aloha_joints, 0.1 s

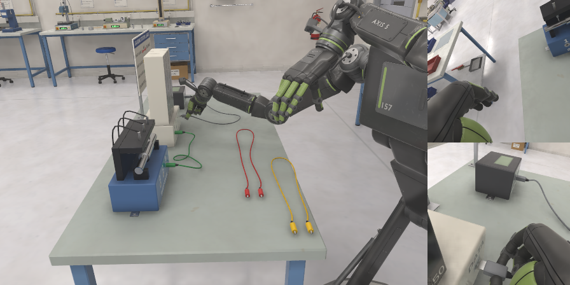R joints 34 39 33 56 -18 -69 79, 435 -782 920, 43 -20 -88, -42 -91 0, 5, tips 19 31 106, 18 58 108, 7 45 62, -10 43 56, -22 42 51. L joints 109 17 -76 108 76 -103 88, 427 -11 1188, 0 0 -100, -100 0 0, 96, tips 15 12 123, 21 -106 124, 4 -106 125, -13 -107 122, -28 -104 102. Torso joints 455. Base. Camera 885 579 1446, -36 -84 -41, -91 40 -3
[1.897, 0.291, -1.331, 1.887, 1.318, -1.797, 1.531, 1.00, 0.015, 0.012, 0.123, 0.021, -0.106, 0.124, 0.004, -0.106, 0.125, -0.013, -0.107, 0.122, -0.028, -0.104, 0.102, 0.595, 0.688, 0.577, 0.983, -0.319, -1.199, 1.377, 0.05, 0.019, 0.031, 0.106, 0.018, 0.058, 0.108, 0.007, 0.045, 0.062, -0.010, 0.043, 0.056, -0.022, 0.042, 0.051, 0.455, 0.000, 0.000, 0.000]

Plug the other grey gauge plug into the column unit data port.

[1.897, 0.291, -1.331, 1.887, 1.319, -1.798, 1.531, 1.00, 0.015, 0.012, 0.123, 0.021, -0.106, 0.124, 0.004, -0.106, 0.125, -0.013, -0.107, 0.122, -0.028, -0.104, 0.102, 0.621, 0.695, 0.563, 0.944, -0.327, -1.180, 1.385, 0.00, 0.018, 0.034, 0.104, 0.019, 0.051, 0.104, 0.007, 0.045, 0.063, -0.010, 0.043, 0.056, -0.021, 0.041, 0.052, 0.455, 0.000, 0.000, 0.000]
